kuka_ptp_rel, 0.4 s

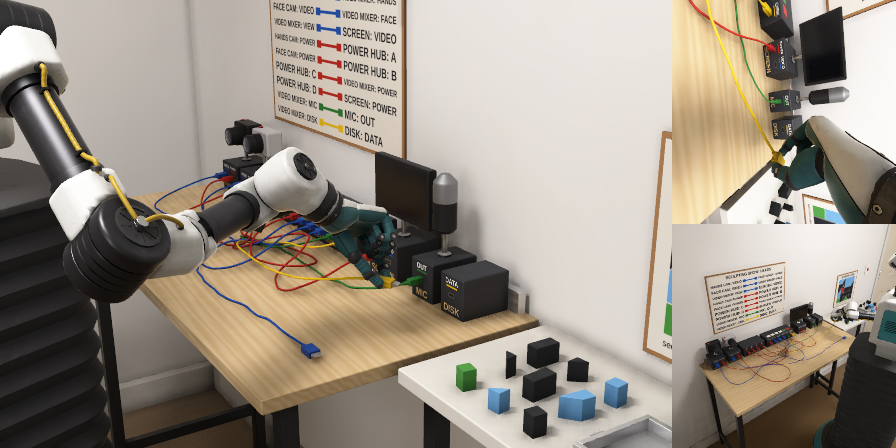R joints -16 48 113 9 -55 4, 409 -478 106, 13 -55 -83, 97 23 -1, 4, tips 17 33 124, 16 60 125, 7 45 63, -11 43 56, -22 41 51. Torso joints 415. Base. Camera -585 -1251 600, 72 62 -31, 65 -76 -3

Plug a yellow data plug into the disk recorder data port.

PTP_REL {A1 5.18, A2 5.88, A3 -8.99, A4 32.87, A5 13.52, A6 -37.34}
GRIP(0.0)
